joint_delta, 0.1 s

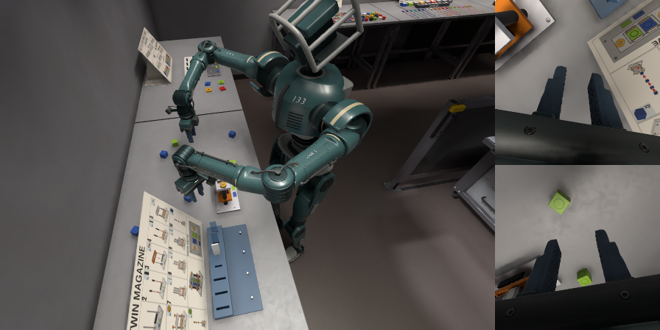R joints 102 63 -112 111 -88 78 81, 418 -299 170, -1 0 -100, -57 -82 1, 40. L joints 87 12 -91 70 88 -88 -11, 530 32 176, -2 1 -100, 94 35 -1, 26. Torso joints 501. Base. Camera 626 581 919, -34 -58 -74, -86 51 -1

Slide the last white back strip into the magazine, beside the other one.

L490552507481493499595500 B500500500
